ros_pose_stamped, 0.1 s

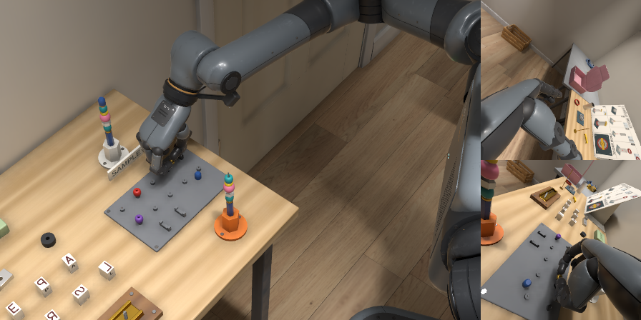R 610 -58 39, 0 -5 -100, 44 90 -4, 0, tips 17 35 108, 25 55 108, 6 44 70, -13 40 62. L 246 505 342, 95 -18 -27, -7 -92 39, 96, tips 17 13 122, 29 -106 123, 6 -107 125, -18 -107 121. Base. Camera 227 724 1099, 19 -60 -77, -95 -30 0
right_pose: {position: {x: 0.6101, y: -0.0577, z: 0.0394}, orientation: {x: 0.227, y: 0.974, z: -0.023, w: 0.004}}
right_gripper: {position: 0.0000}
right_thumb: {thumb_x: 0.0169, thumb_y: 0.0345, thumb_z: 0.1075}
right_index: {index_x: 0.0247, index_y: 0.0554, index_z: 0.1085}
right_middle: {middle_x: 0.0056, middle_y: 0.0436, middle_z: 0.0696}
right_ring: {ring_x: -0.0132, ring_y: 0.0403, ring_z: 0.0617}
left_pose: {position: {x: 0.2461, y: 0.5045, z: 0.3425}, orientation: {x: 0.790, y: 0.089, z: 0.579, w: 0.180}}
left_gripper: {position: 0.0960}
left_thumb: {thumb_x: 0.0168, thumb_y: 0.0126, thumb_z: 0.1220}
left_index: {index_x: 0.0291, index_y: -0.1060, index_z: 0.1235}
left_middle: {middle_x: 0.0056, middle_y: -0.1069, middle_z: 0.1246}
left_ring: {ring_x: -0.0180, ring_y: -0.1070, ring_z: 0.1210}
base: {forward: 0.0000, left: 0.0000, turn_left: 0.000}

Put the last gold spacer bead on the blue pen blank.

right_pose: {position: {x: 0.5813, y: -0.0408, z: 0.0746}, orientation: {x: 0.246, y: 0.969, z: -0.022, w: 0.003}}
right_thumb: {thumb_x: 0.0180, thumb_y: 0.0395, thumb_z: 0.1055}
right_index: {index_x: 0.0247, index_y: 0.0518, index_z: 0.1067}
right_middle: {middle_x: 0.0056, middle_y: 0.0436, middle_z: 0.0665}
right_ring: {ring_x: -0.0132, ring_y: 0.0403, ring_z: 0.0587}
left_pose: {position: {x: 0.2457, y: 0.5047, z: 0.3425}, orientation: {x: 0.790, y: 0.089, z: 0.579, w: 0.180}}
